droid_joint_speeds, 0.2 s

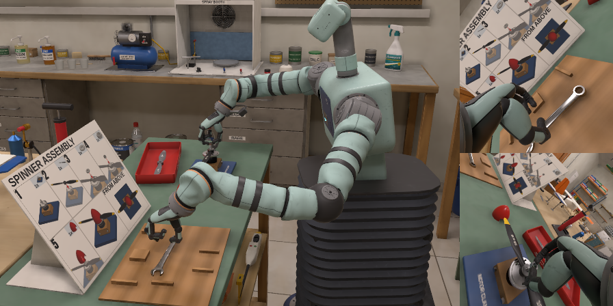R joints 75 48 -55 120 82 -104 97, 497 -66 100, 0 0 -100, 95 30 0, 3, tips 15 27 91, 15 48 92, 5 37 53. L joints 35 62 -3 79 90 -81 14, 587 464 45, 1 0 -100, -98 20 -1, 14, tips 14 -21 90, 14 -58 92, 5 -37 62. Torso joints 200. Base. Camera 416 1499 683, 1 -93 -36, -100 -1 -1

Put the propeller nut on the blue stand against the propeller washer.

[-0.05, 0.01, 0.02, 0.00, -0.07, 0.08, -0.14, 1.00, 0.000, 0.000, 0.000, 0.000, 0.000, 0.000, 0.000, 0.000, 0.000, 0.00, 0.00, 0.00, 0.00, 0.00, 0.00, 0.00, 0.82, 0.000, 0.000, 0.000, 0.000, 0.000, 0.000, 0.000, 0.000, 0.000, 0.000, 0.000, 0.000, 0.00]
